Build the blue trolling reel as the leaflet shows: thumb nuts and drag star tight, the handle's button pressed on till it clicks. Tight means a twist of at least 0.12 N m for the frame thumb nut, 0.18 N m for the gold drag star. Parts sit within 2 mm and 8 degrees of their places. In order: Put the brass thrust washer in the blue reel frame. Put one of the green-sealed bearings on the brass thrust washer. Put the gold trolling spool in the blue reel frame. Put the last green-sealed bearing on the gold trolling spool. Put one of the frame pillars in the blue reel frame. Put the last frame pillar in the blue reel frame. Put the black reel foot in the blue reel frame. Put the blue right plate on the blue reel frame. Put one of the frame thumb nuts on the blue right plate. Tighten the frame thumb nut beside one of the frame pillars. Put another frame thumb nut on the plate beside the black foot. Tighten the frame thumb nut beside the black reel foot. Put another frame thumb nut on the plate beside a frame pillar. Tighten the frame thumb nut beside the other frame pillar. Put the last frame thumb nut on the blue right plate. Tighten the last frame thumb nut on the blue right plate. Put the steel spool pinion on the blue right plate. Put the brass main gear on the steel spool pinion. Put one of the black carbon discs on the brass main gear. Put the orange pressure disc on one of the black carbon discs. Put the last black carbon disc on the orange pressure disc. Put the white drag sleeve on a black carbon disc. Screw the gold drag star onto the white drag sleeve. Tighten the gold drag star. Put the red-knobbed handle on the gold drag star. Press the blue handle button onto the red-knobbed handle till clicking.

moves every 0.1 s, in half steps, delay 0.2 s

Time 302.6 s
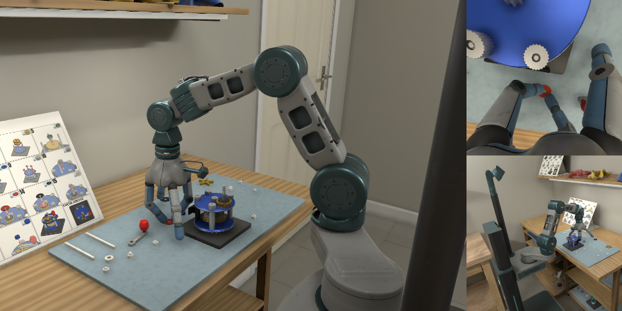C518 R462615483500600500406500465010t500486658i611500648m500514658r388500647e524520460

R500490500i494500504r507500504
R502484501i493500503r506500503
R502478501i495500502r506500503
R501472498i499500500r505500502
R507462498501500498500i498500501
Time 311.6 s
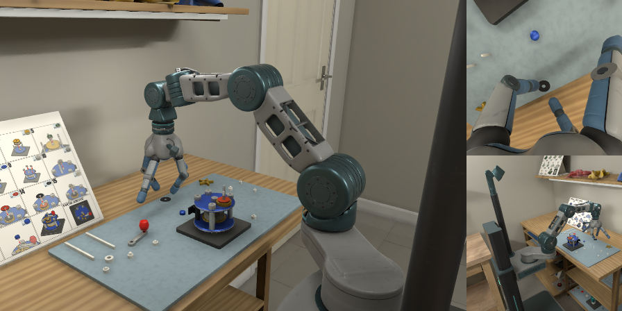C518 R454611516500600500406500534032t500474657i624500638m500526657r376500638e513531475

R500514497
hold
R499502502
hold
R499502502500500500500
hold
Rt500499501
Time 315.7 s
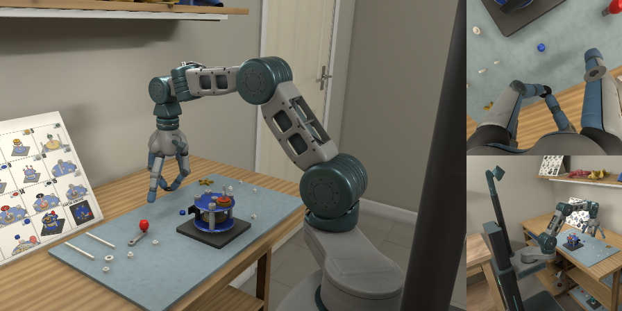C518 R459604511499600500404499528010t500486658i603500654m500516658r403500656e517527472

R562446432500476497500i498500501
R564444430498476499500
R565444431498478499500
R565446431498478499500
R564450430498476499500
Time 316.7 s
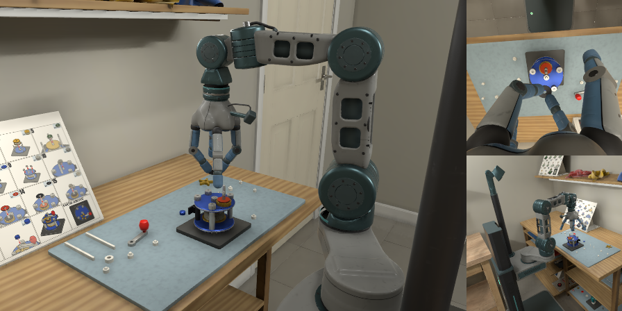C518 R492578475499600501401499487010t500486658i600500655m500516658r403500656e558510449

R507526490500496497500
R502518497
R500508500
hold
hold
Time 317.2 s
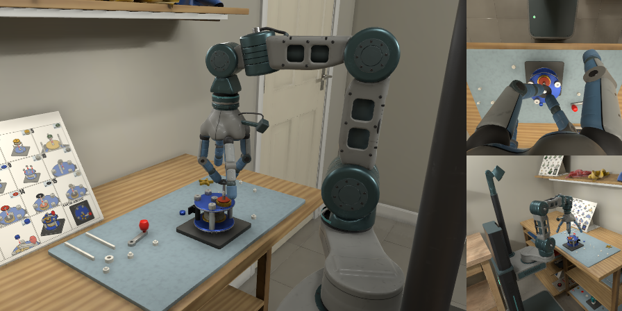C518 R497582471500600501402500482010t500486658i600500655m500516658r403500656e564510447

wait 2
R500504500
R500506500497500500500
R500508500
R500508503
R500508500
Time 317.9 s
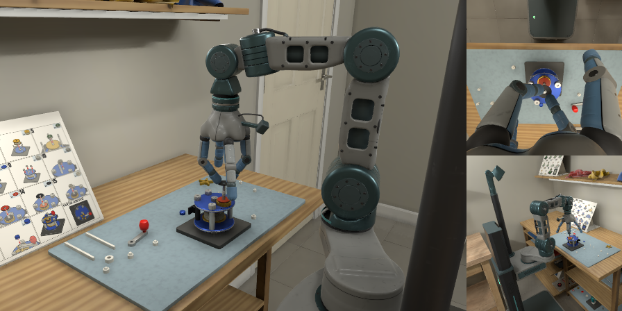C518 R497583471500600500402500482010t500486658i600500655m500516658r403500656e564510447

R500508500
hold
hold
hold
hold
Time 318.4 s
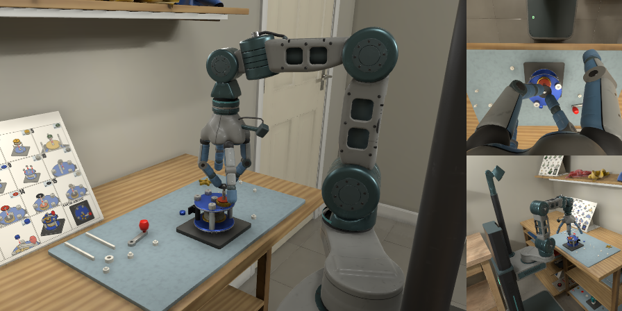C518 R497585471500600499402500482010t500486658i600500655m500516658r403500656e564510447

hold
R500506500
R500512500
R500514500
R500512500
R500508500
R500506500
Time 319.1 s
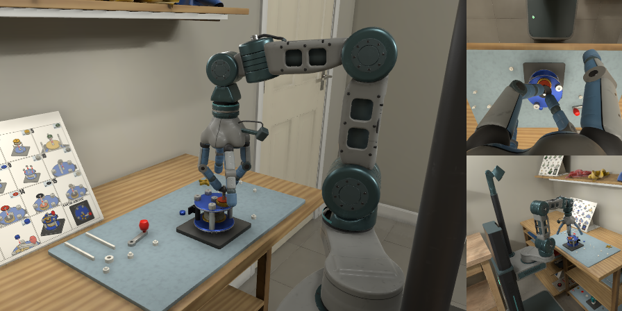C518 R497587471500600499402500482010t500486658i600500655m500516658r403500656e563510447

hold
hold
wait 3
R498508499
R498514499
R500516500
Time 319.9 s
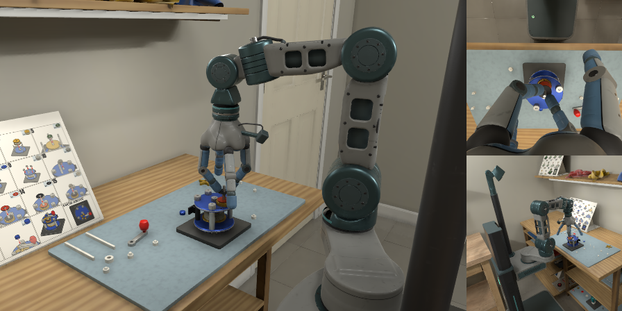C518 R497588471500600499402500482010t500486658i600500655m500516658r403500656e563510447

R500516500
R500514500
R500510500t500510495i499500500
R500506500t500506496i505500497m500489494r493500496
Rt500499499i514500491m500497498r483500490
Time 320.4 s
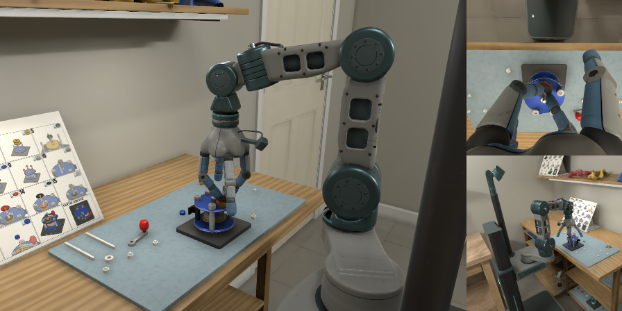C518 R497592471500600499402500482010t500486658i600500655m500516658r403500656e563510448

Rt500495500i518500488m500503500r480500488
Rt500494500i517500488m500505500r484500490
Ri514500490r487500490
Rt500498500i507500494r492500493
Ri505500496m500501500
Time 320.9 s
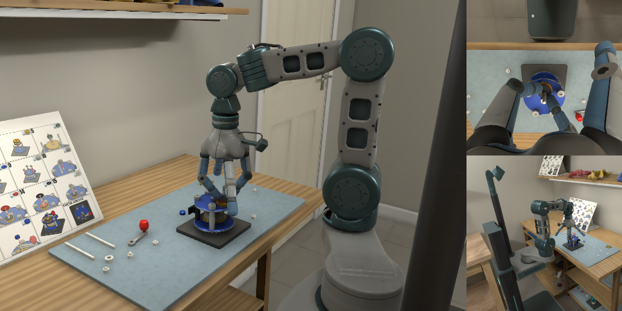C518 R497593471500600499402500482019t500481657i620500642m500519657r382500643e562510448

Rr497500497
hold
hold
R498478499
R497454498t500496500m500504500
R484434491500494500500
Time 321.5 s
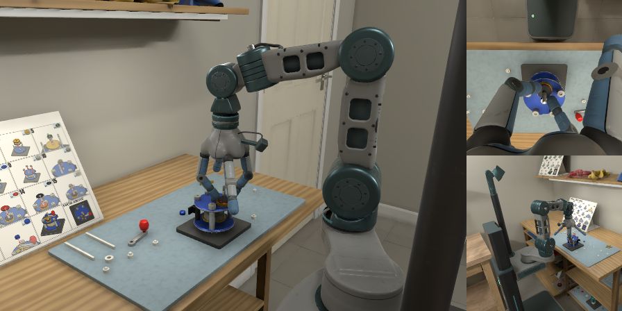C518 R497592471500600499402500482021t500480657i625500638m500520657r376500638e562510448

R466430482500488500500
R441456469501478498500
R422492458501472498500
R411520452500468500500
R411532452500468500500
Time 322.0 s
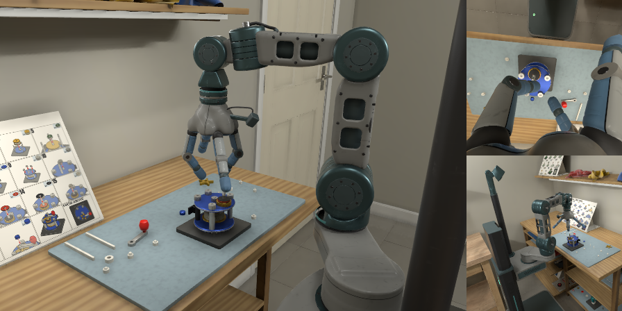C518 R485579465500600500405500469028t500476657i624500638m500524657r376500638e555510448

R415538453500468500500e422512505
R415540453499470502500
R417540454499470502500
R414538455500468503500
R413538453500468503500
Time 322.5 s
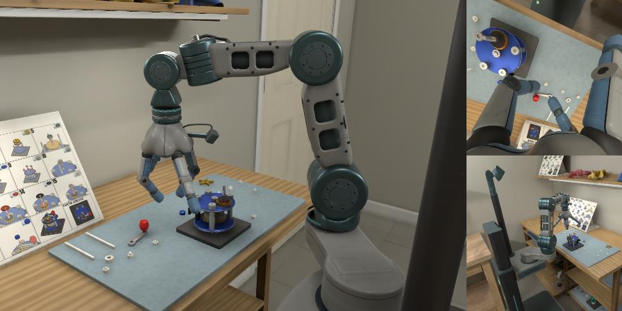C518 R465587454501600500416500446028t500476657i624500638m500524657r376500638e538512449

R416538456500470503500
R419538455499470502500
R425538457499472502500
R447542471500482503500
R469544485502490501500
